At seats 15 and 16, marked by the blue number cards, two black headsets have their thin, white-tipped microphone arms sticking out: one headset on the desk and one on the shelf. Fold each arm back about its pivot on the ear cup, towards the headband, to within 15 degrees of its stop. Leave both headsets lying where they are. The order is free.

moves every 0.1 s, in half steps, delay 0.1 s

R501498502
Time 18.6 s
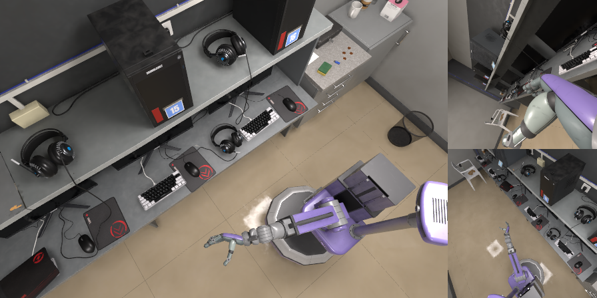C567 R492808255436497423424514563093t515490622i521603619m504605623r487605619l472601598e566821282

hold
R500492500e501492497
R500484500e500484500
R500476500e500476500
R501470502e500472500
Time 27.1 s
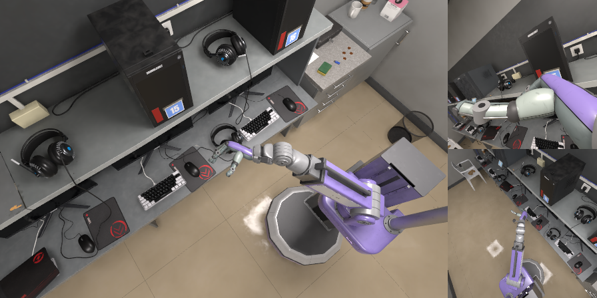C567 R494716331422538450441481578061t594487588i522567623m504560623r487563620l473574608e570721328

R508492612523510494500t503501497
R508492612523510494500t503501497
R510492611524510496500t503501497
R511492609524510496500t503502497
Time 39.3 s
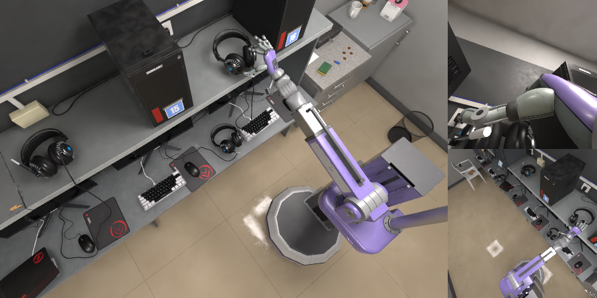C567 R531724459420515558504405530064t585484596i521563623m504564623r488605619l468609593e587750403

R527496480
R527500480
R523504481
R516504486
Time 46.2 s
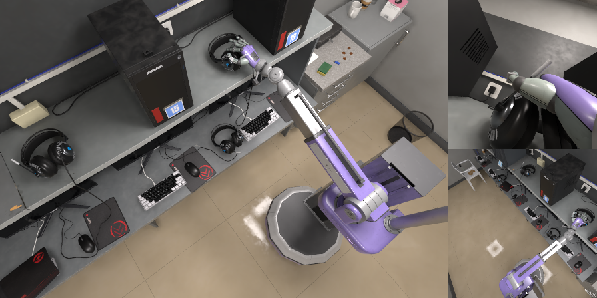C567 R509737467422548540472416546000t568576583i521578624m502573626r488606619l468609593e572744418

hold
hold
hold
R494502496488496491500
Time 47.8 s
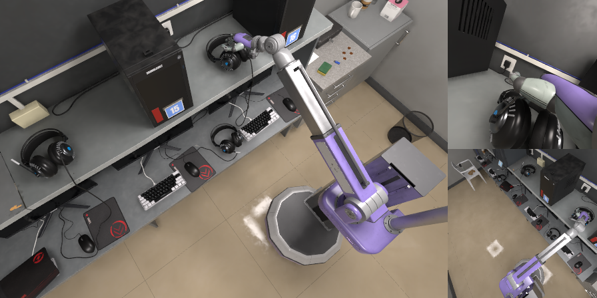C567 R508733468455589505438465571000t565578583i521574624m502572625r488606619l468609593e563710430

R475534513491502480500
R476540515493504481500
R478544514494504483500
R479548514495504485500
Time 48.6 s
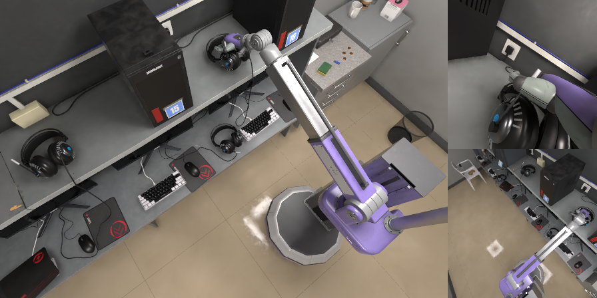C567 R503738471472596506437477574000t567579581i521571624m503564623r488606619l468609593e551708432

Rt508493494
Rt502496496i500496499m500499500
Rt494503497i501495500m501491498r499501499l501496503
Rt483511496i501493499m501486492r499496501l501492505
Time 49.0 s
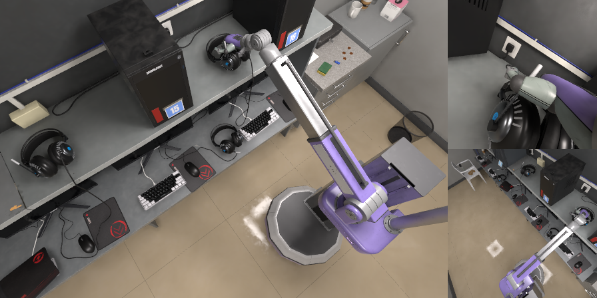C567 R503741472473596504437479575000t576572572i520570623m503559621r488606619l465608594e551709433

Rt477516495m501486492r498483504l498491505
Rt480514496m501486491r496483504l495486506
R497504499497500499500t486512499m502488491r497483503l494490504
Rt493509503i501489499m502488492r500483501l496486504
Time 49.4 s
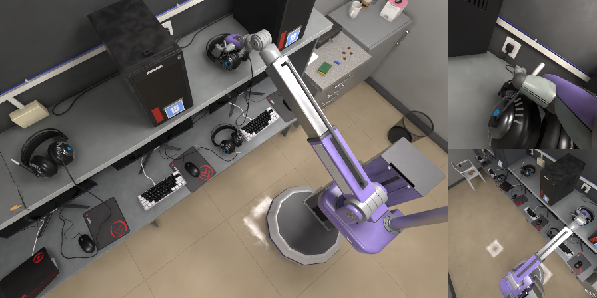C567 R503740472473596506437478574000t559585566i521573624m504550618r484590623l462594601e551709433

Rt501505509i500488499m501487491r502483500l497485503
Rt507498513r502483499l500486503
Rt506493514r502484497l502487501
Rt498494510r502484496l504487500
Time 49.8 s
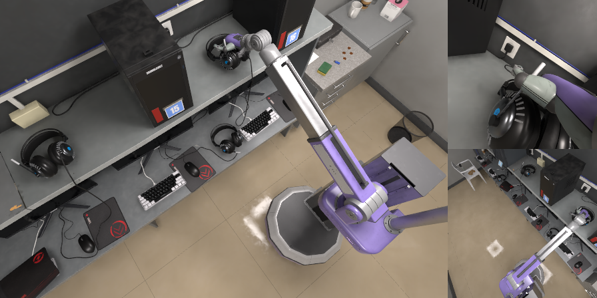C567 R503740472474596507437478575000t576581575i521573624m504551618r486568623l460577605e551709433

Rt496495506r502484495l504487500
Rt499496502i500489499m501489492r502485494l504488499
Rt499500498r502485493l505488498
hold
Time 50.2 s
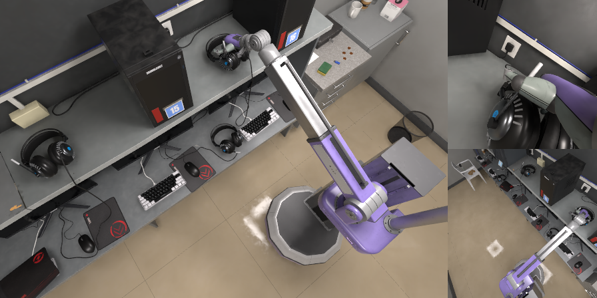C567 R503741472474596506437478575000t582569580i522570624m504548617r488550618l464563605e551709433

R501502496t485512497r502487491l504488496
R501504496i500493499m500492494r502487490l503488496
R497506497t488509500r501490491l503488495
R492512501498502501500t494504502i500492499r501494493l503489494
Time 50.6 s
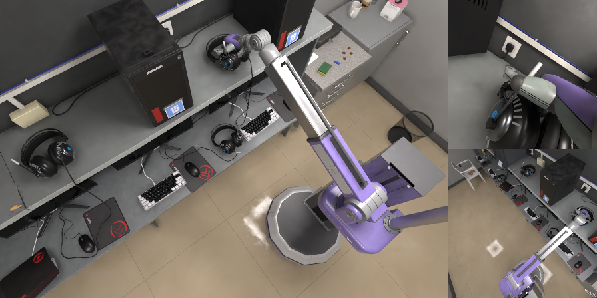C567 R503741472473596506437478574000t578573574i522569624m505547616r491532606l470551602e551709433

R486520503498504501500i499491499r500497495l502489494
R483526506497504503500r501497495l502489493
R482532509497504503500
R480536509497506503500
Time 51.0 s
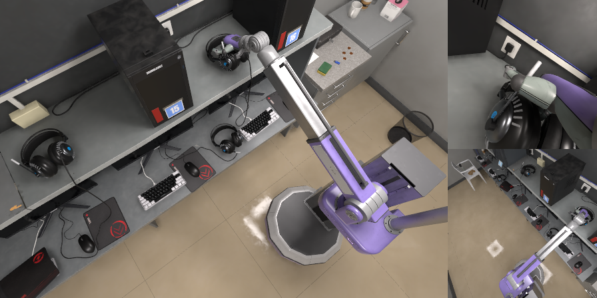C567 R501742473473596508438476575000t580572574i521566623m505544614r491527599l474542597e549711433

R478542510499506503500r500499495l499497498
R478544510499506503500l500496497
R481546511499504503500i500496499r500499495l500496496
R483544512501504502500i500495499r500499495
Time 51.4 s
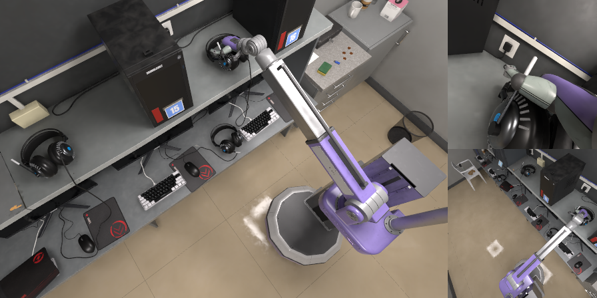C567 R499745474471595510442474577000t581572572i521561622m505540611r492525594l475536593e547715432

R487542511i500495499r500499495
R491538510500502500500r500499495
hold
hold
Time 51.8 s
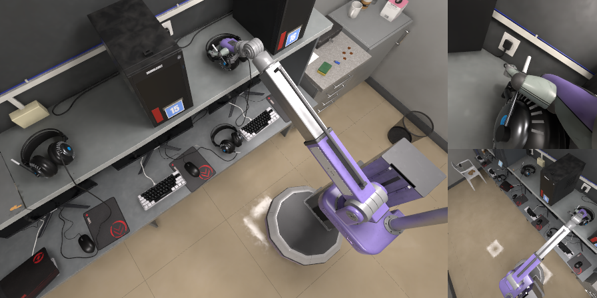C567 R497748474471595511444473578000t581573572i521555621m505540610r492524587l475533590e545718432

hold
R496514512502500506500i500497499r500499495
R494500513505500509500i500495498
R490478514509498514500i500495498
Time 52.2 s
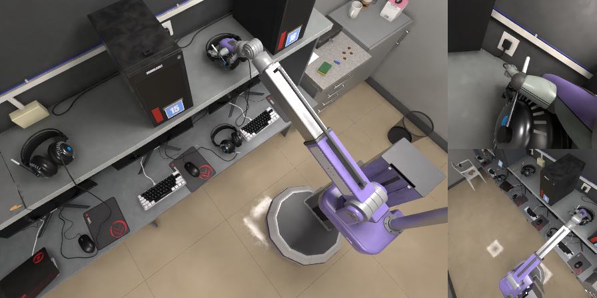C567 R497748475470594512445472579000t581573572i521553621m505539610r492524585l475533590e545718432

R486454509512498521500i500497499r500500497
R489430504517498530500m500499499r501500498
R494418500520500533500t494504500m500497497
R502412495523500534500
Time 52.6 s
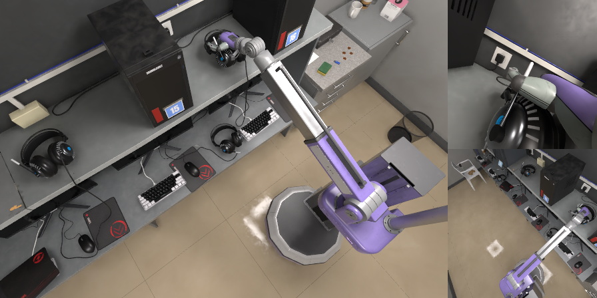C567 R494735478453586522451454574000t573576576i521550619m505540611r492524584l475533590e548715431

R507414491522500532500t495503499m500496496
R511430490518500527500t493504499m499495496r500500498
R508454493514500521500t494503499
R504476494
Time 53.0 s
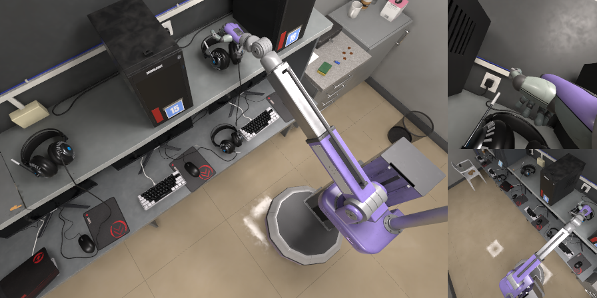C567 R495721477438572532461437567000t566581574i521549619m504534606r492524581l475533590e553713427

hold
Rt499500500
R501498496
hold
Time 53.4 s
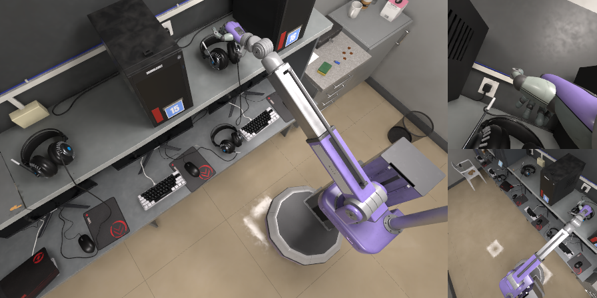C567 R495720477437571533462435566000t564581574i521549619m504534606r492524581l475533590e554713427

hold
R501498497
hold
hold
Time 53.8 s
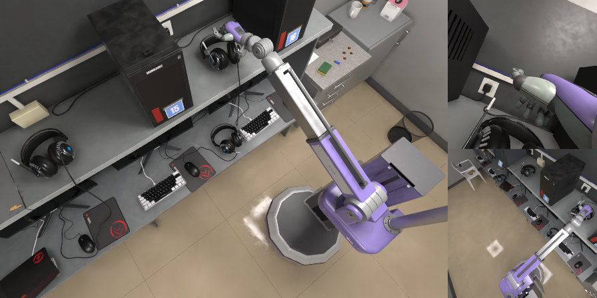C567 R495720477437571533462435566000t564581574i521549619m504534606r492524581l475533590e554713427

hold
hold
hold
hold
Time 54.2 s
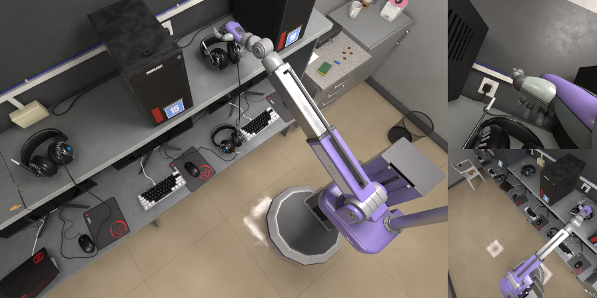C567 R495720477437571533462435566000t564581574i521549619m504534606r492524581l475533590e554713427

hold
hold
hold
hold
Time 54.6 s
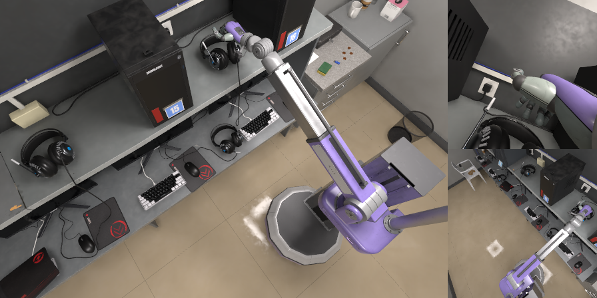C567 R495720477437571533462435566000t564581574i521549619m504534606r492524581l475533590e554713427

hold
hold
hold
hold
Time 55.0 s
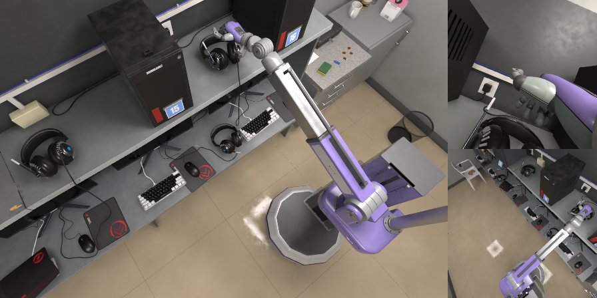C567 R495720477437571533462435566000t564581574i521549619m504534606r492524581l475533590e554713427

hold
Rt512498495i500513503m501513510r499507512l500501503
Rt529488491i499507501l497510508
Rt531484490i499516503m500512508r498508512
Rt526480491i500516503m500515508r498509511l498511507
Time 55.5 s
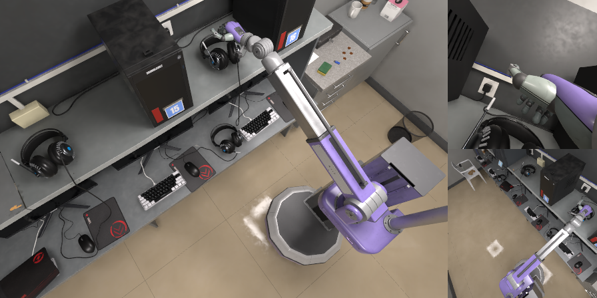C567 R495720477437571533462435566000t584575569i520558621m505545615r491530592l474539595e554713427

Rt522473489i501516502m500515507r498510510l499512506
Rt521468488i501513501m500515507r499511510l499512505
Rt516468486i501508500m500516505r500512509l499512504
Rt509476489i501507500m500517504r500513508l498513503
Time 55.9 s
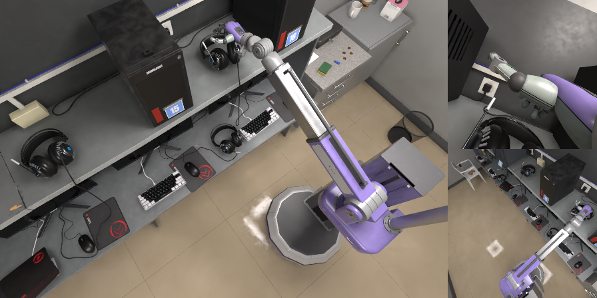C567 R495720477437571533462435566013t613542555i521577624m505563624r489543605l472553603e554713427

Rt505481491i501507499m500517503r499513507l498513502
Rt503485493i500507499m500517502r499514506l498513501
Rt501487493i500507499m500517500r499514505l498513500
Rt500491495i500507499m500517499r499515504l498513499
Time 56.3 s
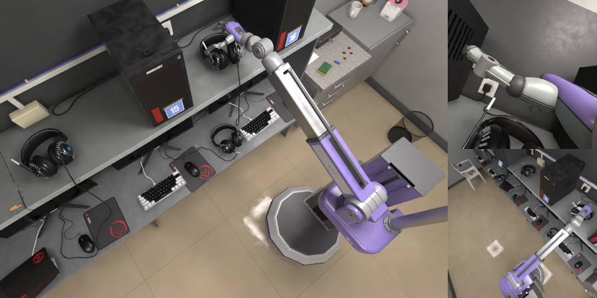C567 R495720477437571533462435566053t621517543i522586623m505585628r488560614l469570605e554713427

R499498496i501507499m500517498r499515503l498513499
R495496491504492499500t500499497i501507498m500517496r499516502l498513498
R486498486509484497500t501501497i501507498m500517495r499516501l498513497
R481504481515476495500i500507498m500517494r499516500l498513496
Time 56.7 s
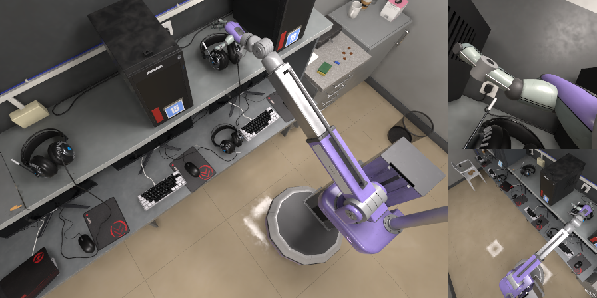C567 R494719476437570532460435564075t621511539i523595622m505607624r487580618l467587604e554713427

R475512479517470494500i500507498m500516493r499516499l498512495
R475520479517466494500t500499500i500507498m500516492r499516498l498512494
R474530480518466496500t500497499i501506498m500515491r499516496l498510494
R475538479518468496500i501506497m500515489r499516495l498509494
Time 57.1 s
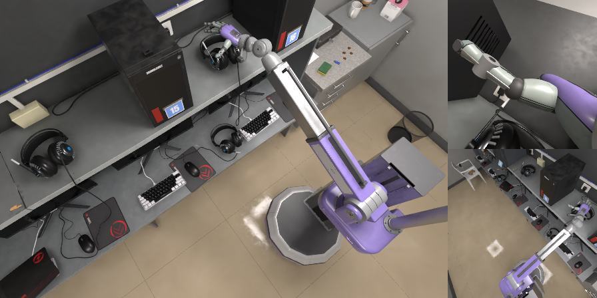C567 R489723473434570527445430546090t622511537i523604619m505628615r486601617l464603597e554716430

R475546479515470495500t501498498i501506497m500514489r499515494
R478546480513472495500t501498498i500506497m500511490r499515493l499504496
R481546481512476498500t500498500i500506497r499514492l499504496
R486536486510482498500t500497503i500507496r499512493l499504496
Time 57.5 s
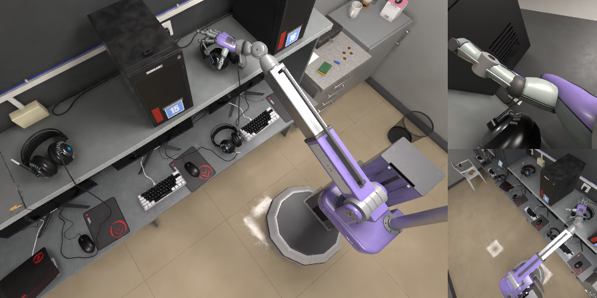C567 R484733469431569520435428525093t623508535i524611616m505645602r484620609l463611592e552725436

R492526490508488497500i501509495r499509494l499504496
R496514495t500499502i501509494r500506496l499504496
R499504496i501509494r500505496l499504496
Ri501508494r500504497l500503496
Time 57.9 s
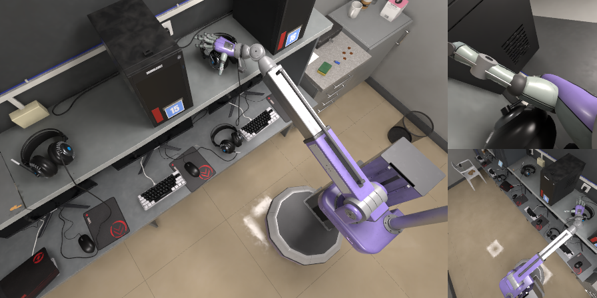C567 R482738468430569519433428517093t622505538i525622609m505647601r484632602l461616586e551730438

Ri501508493r500504497
Ri501506494
R501506497i500505495r499503497
R501516497i500505495
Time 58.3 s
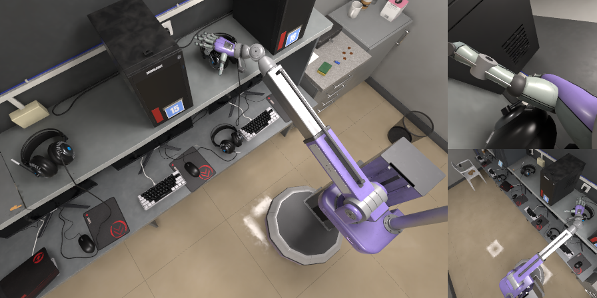C567 R482738468430569518433428517093t622506538i526632602m505647601r484637598l461619584e551730438

R501522496i500505495
R501520496
R499516498
hold
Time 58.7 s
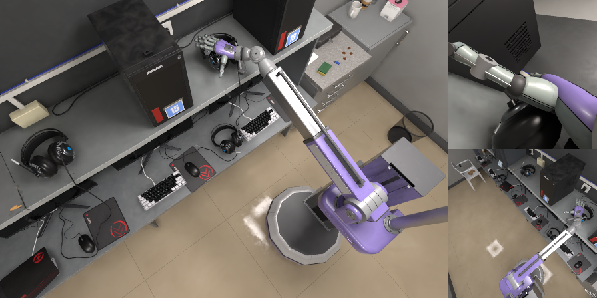C567 R482741467431570519432429518093t622506538i526637596m505647601r483638596l461619583e551732437

R496512501499498503500
R496516499498498501500
R496518499497498499500
R496518499496496499500
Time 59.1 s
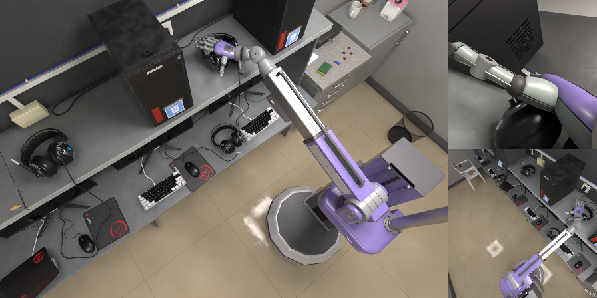C567 R483742467434573519429432518093t622506538i526637596m505647601r483638596l461619583e551732437

R496518501495498498500r501500500
R498520501496498495500r502499502
R499518498496498495500m499499501r501500501
R499518498496498495500m498497503
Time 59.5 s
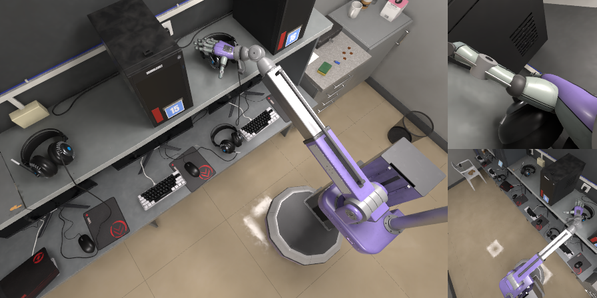C567 R483745467440578517424437519093t622506538i526637596m505649598r483638597l461619583e550731438

R500516500496498495500m497494506
R500516500495498493500m497493508
Rm496493507r500500499
R499514503m496494507
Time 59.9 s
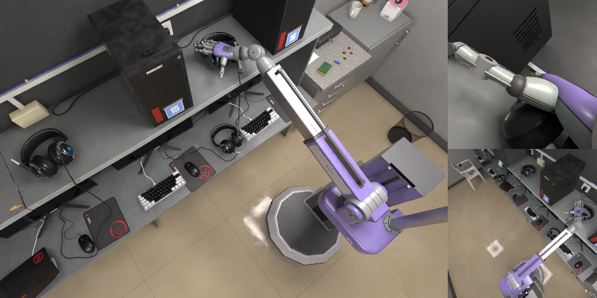C567 R484746466443581516421441519093t622506538i526637596m505648599r483639596l461619583e549729438

hold
Rm496495506r499502498
Rm496492508r499504494
Rm496489511
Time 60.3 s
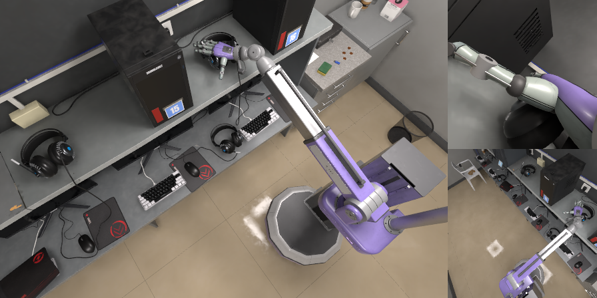C567 R484746466443581516421441519093t622506538i526637596m504650597r482639596l461619583e549730438

R499514504m496487513r501504494
R499518504495502498500m496488511r503504494
R501522504r505504494
R501524504494500496500r507503495
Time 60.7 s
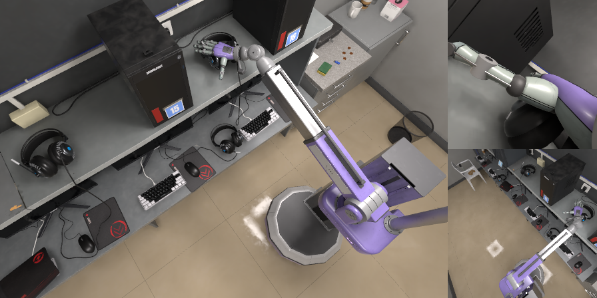C567 R484747466444581516421442519093t622506538i526637596m506646601r481640594l461619583e549730438

R501524504494500494500
R499524504493500492500
R501524504495500493500
R502526506495500493500
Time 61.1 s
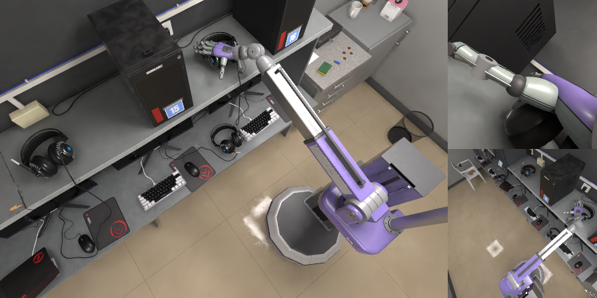C567 R485747466448584515418446520093t622506538i526637596m507646601r481640593l461619583e549728438

R502526506494502494500
R501526504494502494500
hold
R500524506
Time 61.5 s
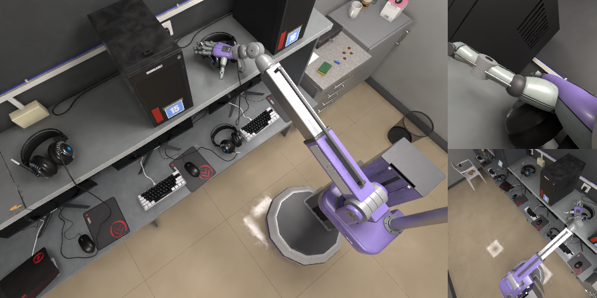C567 R485748466452586514416450521093t622506538i526637596m507646600r481641592l461619583e548726438

R500522506496500499500
hold
hold
R502522506
R505520507
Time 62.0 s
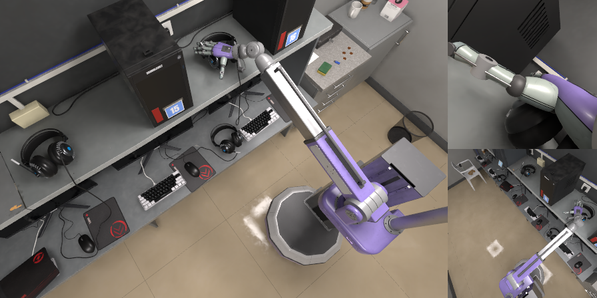C567 R485748466452587514416450520093t622506538i526637596m507646600r481641592l461619583e548726438

R510518509496496499500
R517518513496494499500
R523516515496492501500
R524516515496490501500
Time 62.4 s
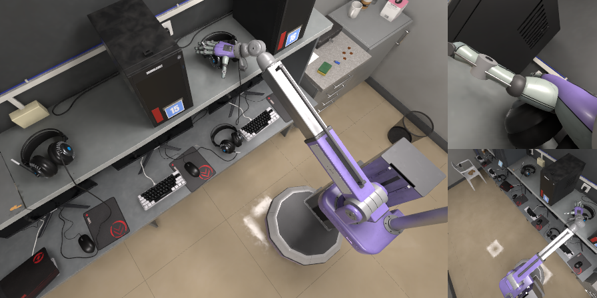C567 R487747467452587512415450518093t622506538i526637596m507646600r481641592l461619583e550726440

R524516515496490499500
R522516513496492499500
R519516512496494499500
R514516510496494499500
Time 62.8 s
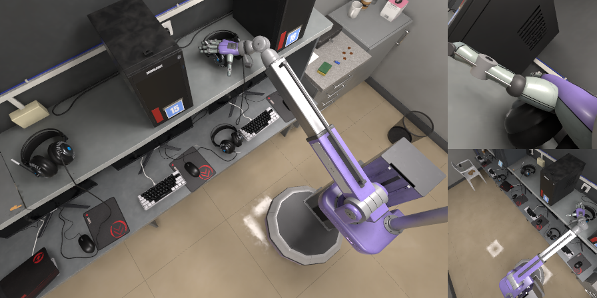C567 R492747468451587509414450512093t622506538i526637596m507646600r481641592l461619583e554726444

R509516507
R503512508498500505500
R498508505498500511500
R493506505500500517500
